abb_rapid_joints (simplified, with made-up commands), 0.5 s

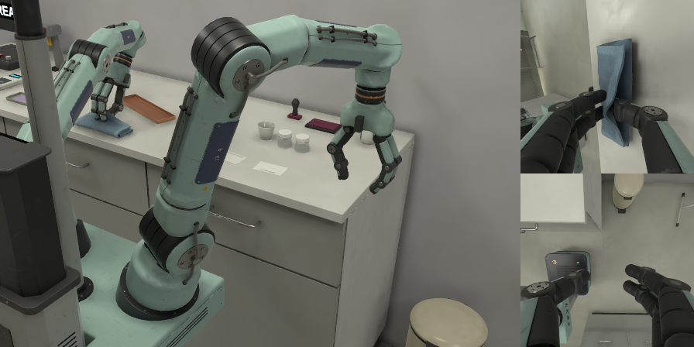R joints 21 -7 0 104 -46 91 49, 385 -475 182, 0 0 -100, -5 -100 0, 58, tips 0 -41 177, 15 39 178, -15 39 178. L joints 4 56 -36 40 -63 147 95, 574 479 45, -57 -1 -82, 82 2 -57, 0, tips 0 9 176, 15 -10 178, -15 -10 178. Torso joints 438. Camera -684 -843 766, 77 44 -46, 51 -86 2
T_ROB_R: MoveAbsJ [20.6,-7.0,0.2,103.8,-46.3,91.3,48.6], v10, fine, tool0;
T_ROB_R: g_MoveTo 57.9;
T_ROB_R: Set_thumb [0.0,-41.0,176.6];
T_ROB_R: Set_index [15.2,39.5,178.0];
T_ROB_R: Set_middle [-15.2,39.3,178.2];
T_ROB_L: MoveAbsJ [4.3,56.2,-36.0,40.4,-63.1,147.5,94.7], v10, fine, tool0;
T_ROB_L: g_MoveTo 0.0;
T_ROB_L: Set_thumb [0.0,9.3,175.9];
T_ROB_L: Set_index [15.2,-9.6,178.3];
T_ROB_L: Set_middle [-15.2,-9.9,178.1];
Set_torso [438.4];

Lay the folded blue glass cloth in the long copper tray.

T_ROB_R: g_MoveTo 58.0;
T_ROB_R: Set_thumb [0.0,-41.2,176.6];
T_ROB_R: Set_index [15.2,39.2,177.9];
T_ROB_R: Set_middle [-15.2,39.5,178.2];
T_ROB_L: MoveAbsJ [3.8,52.9,-33.9,40.8,-56.9,139.9,101.5], v60, fine, tool0;
T_ROB_L: g_MoveTo 5.8;
T_ROB_L: Set_thumb [0.0,16.7,176.8];
T_ROB_L: Set_index [15.2,-14.4,177.5];
T_ROB_L: Set_middle [-15.2,-14.3,177.9];
